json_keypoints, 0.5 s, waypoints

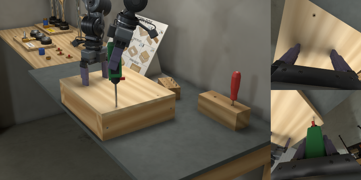R 257 -261 255, -28 19 -94, -57 -82 1, 46. L 330 -31 113, 0 0 -100, 98 18 0, 94. Base. Camera -329 -1126 612, 57 72 -40, 79 -62 0
{"right": {"points": [290.8, -283.2, 368.4, 276.1, -233.7, 255.1, 238.2, -287.7, 255.7]}, "left": {"points": [330.3, -30.9, 233.2, 386.3, -20.5, 113.2, 274.3, -41.5, 113.1]}, "base": [0.0, 0.0, 0.000]}

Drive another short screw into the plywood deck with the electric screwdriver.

{"right": {"points": [316.7, -276.5, 405.9, 307.4, -228.4, 292.7, 268.2, -269.1, 292.8]}, "left": {"points": [330.1, -29.0, 226.2, 386.2, -19.1, 106.2, 274.1, -40.1, 106.2]}, "base": [-0.1, 0.1, 0.000]}
